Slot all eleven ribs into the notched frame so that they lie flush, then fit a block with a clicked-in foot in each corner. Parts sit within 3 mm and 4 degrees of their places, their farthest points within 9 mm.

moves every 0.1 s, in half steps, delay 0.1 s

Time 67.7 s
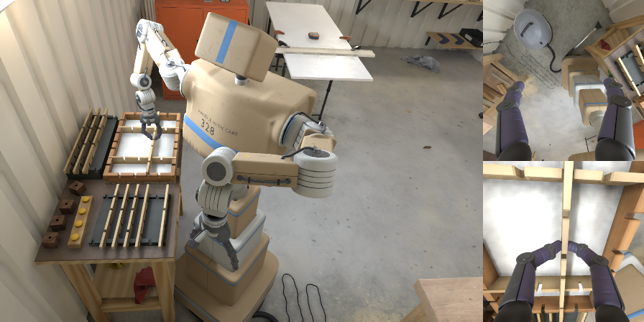C544 R411767557504600499600496508002t500492645i500510645e416646581 L496700368500600500418500558126t500575646i500426647e548623372

R502512498t500529481i500455464
R502520498t500531480i500454462
R502524498t500532478i500454464
R502530498e490530497
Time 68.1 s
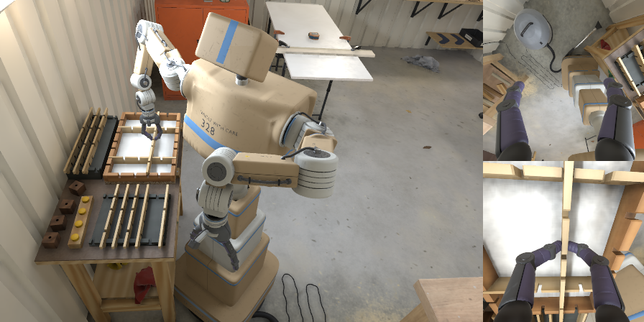C544 R411768557504600499600496508001t500492644i500510645e415647581 L496701368500600500418500558126t500575646i500426647e548623372

R502522498e492522497
R502510500
hold
R502510500
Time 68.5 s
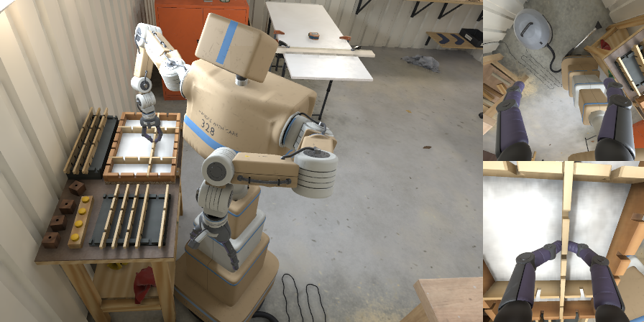C544 R411771557504600499600496508001t500492644i500510645e414649580 L496700368500600500418500558126t500575646i500426647e548623372

hold
hold
R502502500t500517491i500473486
R502494500t500499500i500499500
R502486498500500502500t500498500i500502500
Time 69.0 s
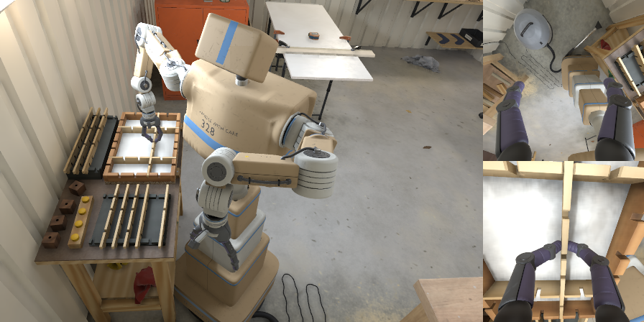C544 R411770557504600499600496508003t500491645i500511645e415649580 L496700368500600500418500558126t500575646i500426647e548623372

R501474496501500504500t500497500i500503500
R495458479501500506500t500492500i500507500
R485452460503500506500t500491501i500508500
R472466434t500492501i500506500
